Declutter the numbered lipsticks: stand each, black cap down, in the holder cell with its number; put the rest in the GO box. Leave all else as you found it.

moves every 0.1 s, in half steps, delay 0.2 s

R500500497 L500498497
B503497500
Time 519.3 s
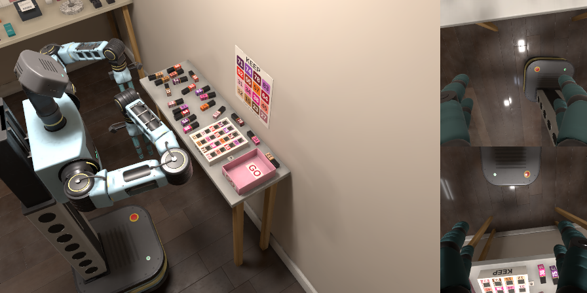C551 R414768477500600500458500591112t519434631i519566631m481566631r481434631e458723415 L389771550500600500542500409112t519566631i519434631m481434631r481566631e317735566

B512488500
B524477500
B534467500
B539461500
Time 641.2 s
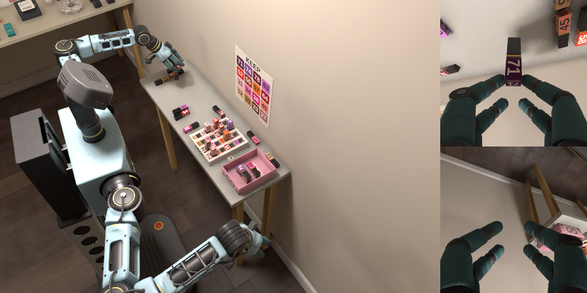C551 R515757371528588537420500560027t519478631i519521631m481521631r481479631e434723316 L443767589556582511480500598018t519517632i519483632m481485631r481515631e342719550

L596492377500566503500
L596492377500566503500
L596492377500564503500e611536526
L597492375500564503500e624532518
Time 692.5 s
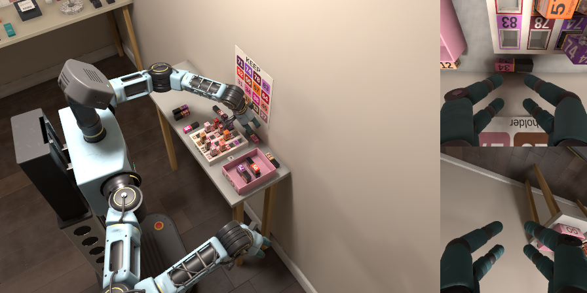C551 R516757371528588538420500560027t519478631i519521631m481521631r481479631e433722316 L519783507532593520447500585026t519521631i519479631m481479631r481521631e433734529

hold
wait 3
L498498503
hold
hold
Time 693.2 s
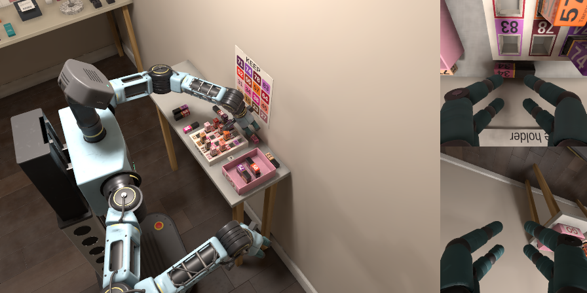C551 R516757371528588538420500560027t519478631i519521631m481521631r481479631e433722316 L519786507532593520447500585026t519521631i519479631m481479631r481521631e433736529

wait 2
Lt500491502i500503502m500502502r500499503
Lt500476501i500504506m500504506r500495506
Lt500459495i500506508m500506508r500492508
Lt500455487i500510506m500510506r500491506
Lt500467486i500508503m500508503
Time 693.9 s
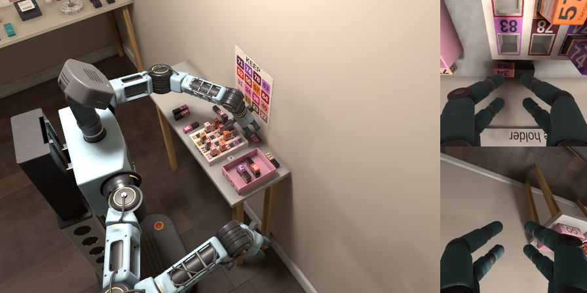C551 R516757371528588538420500560027t519478631i519521631m481521631r481479631e433722316 L519785507532593520447500585015t519511633i519480633m481480633r481520634e433736529

Lt500475484
Lt500488491i500508500r500497500
Lt498495495i500516498m500503498r500498498
Lt492502498i500517490m500502491r500498491
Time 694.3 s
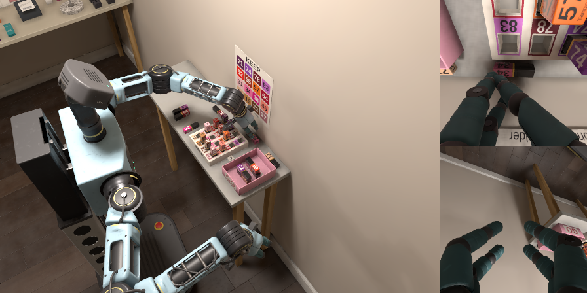C551 R516757371528588538420500560027t519478631i519521631m481521631r481479631e433722316 L519785507532593520447500585000t519481629i519471641m481488640r481513640e433736529

Lt486515502i500519476m500499476r500501477
Lt486516501i500513468m500497472r500500470
Li500508474m500495477r500504474
Lt495507500i500503483
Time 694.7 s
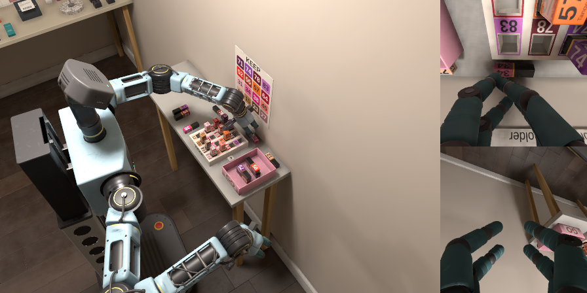C551 R516757371528588538420500560027t519478631i519521631m481521631r481479631e433722316 L519785507532593520447500585000t511487630i519478635m481492632r481508632e433736529

Lt498501500i500498495m500497495
Li500497497m500498497r500502497
L499502502i500499497m500499497
L504518505t499500500m500500497
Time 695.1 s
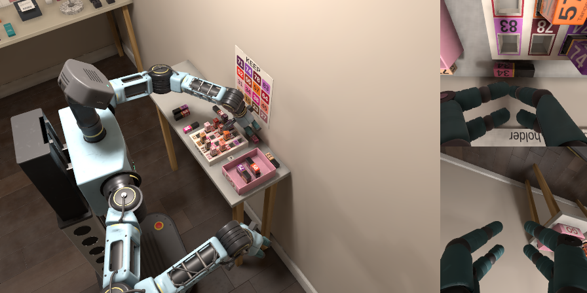C551 R516757371528588538420500560027t519478631i519521631m481521631r481479631e433722316 L519785507532593520447500585000t502500631i519488610m481488610r481511607e433736529

L509536509
L509548509t499500501i500501498
L505548506m500500499
L500534503
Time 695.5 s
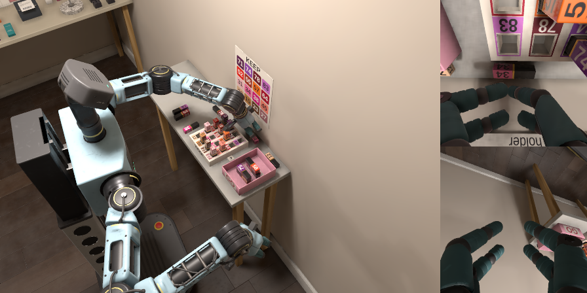C551 R515757371528588538420500560027t519478631i519521631m481521631r481479631e433722316 L520788508532593520447500585000t502499631i519487607m481487606r481513605e433737529

L497516505
L489502516
L478500531
L469500544t500501500
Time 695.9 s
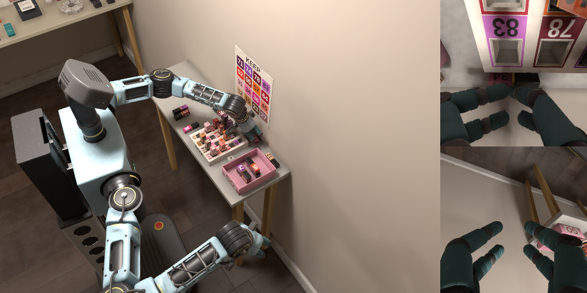C551 R516757371528588538420500560027t519478631i519521631m481521631r481479631e433722316 L521795509532593520447500585000t501499632i519487605m481487605r481513605e433740528

L465500554
L463500557e463496545
L463500557e462492544
L464500555
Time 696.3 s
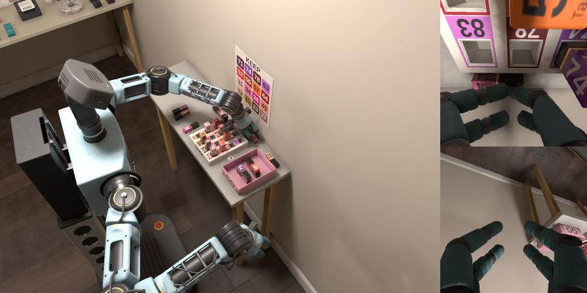C551 R516757371528588538420500560027t519478631i519521631m481521631r481479631e433722316 L517795515532593520447500585000t501499632i519487605m481487605r481513605e429740533

L464500555
L464498555499500502500
L463498557
L463500557
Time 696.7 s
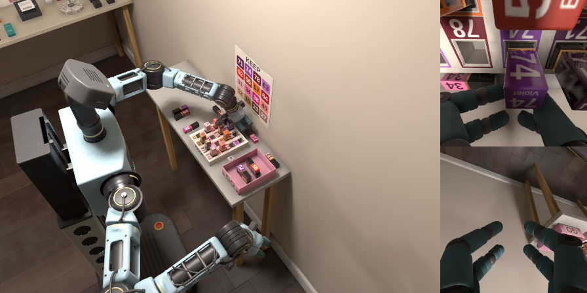C551 R516757371528588538420500560027t519478631i519521631m481521631r481479631e433723316 L511795524532593520447500585000t501500632i519487605m481487605r481513605e422739541

L463500557
L464500555
L464498555
L464498555
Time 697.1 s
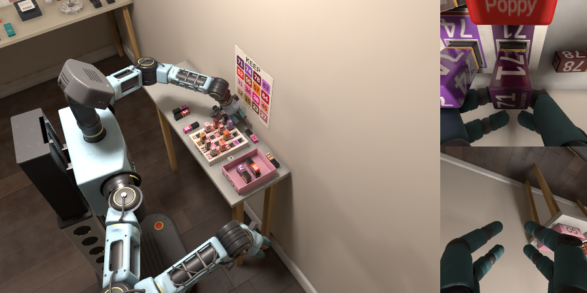C551 R516757371528588538420500560027t519478631i519521631m481521631r481479631e433723316 L506795533532593520447500585000t501500632i519487605m481487605r481513605e415739546

L463500557
L463500557
L463500557
L464500555
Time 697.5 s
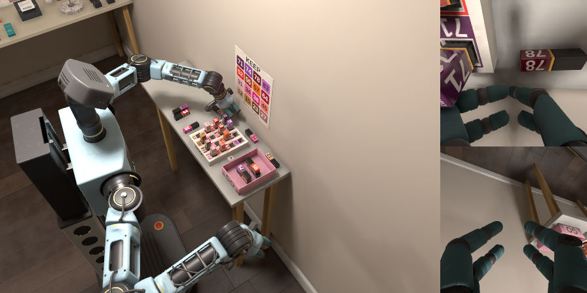C551 R516757371528588538420500560027t519478631i519521631m481521631r481479631e433723316 L499795543532593520447500585000t501500632i519487605m481487605r481513605e408739551

L464498555
L464498555
L464500555
L464500555
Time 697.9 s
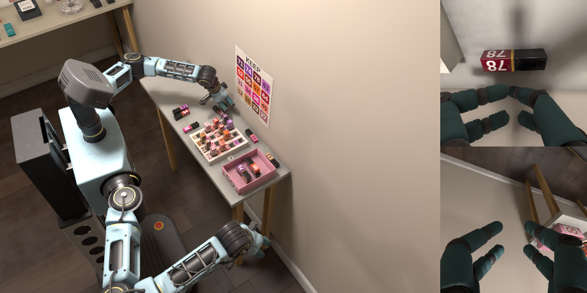C551 R515757371528588538420500560027t519478631i519521631m481521631r481479631e433723316 L493795553532593519447500585000t501500632i519487605m481487605r481513605e400738554

L462500554e462488512
L457498543
L452498530
L446500511
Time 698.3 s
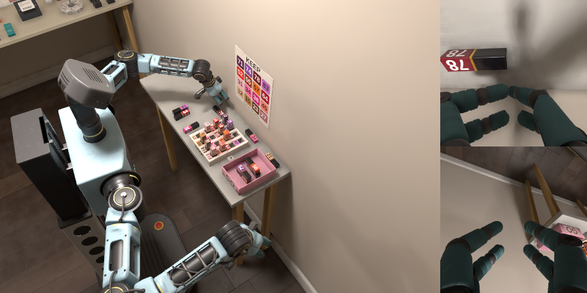C551 R515757371528588538420500560027t519478631i519521631m481521631r481479631e433723316 L487795562532593519447500585000t501500632i519487605m481487605r481513605e394737557

L450496499
L463482494
L481462496
L494452498
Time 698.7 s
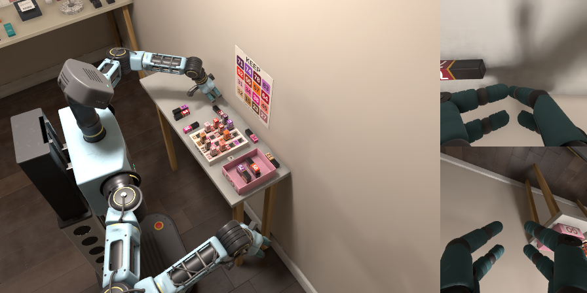C551 R515757371528588538420500560027t519478631i519521631m481521631r481479631e433723316 L479795565532593520447500585000t501500632i519487605m481487605r481513605e386736558

L497454500
L498468499
hold
hold
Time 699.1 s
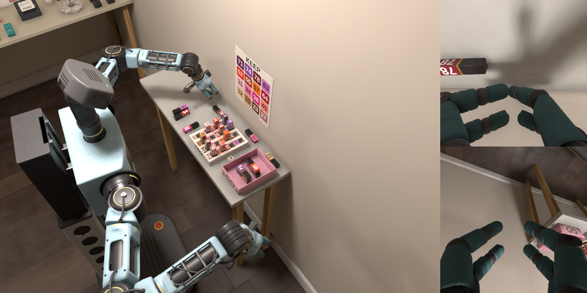C551 R515757371528588538420500560027t519478631i519521631m481521631r481479631e433722316 L477788565532593520447500585000t501500632i519487605m481487605r481513605e383734559

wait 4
L498500499
hold
hold
Lt501503501i500498503m500498503r500502503
Lt504515505i500488515m500488515r500512515
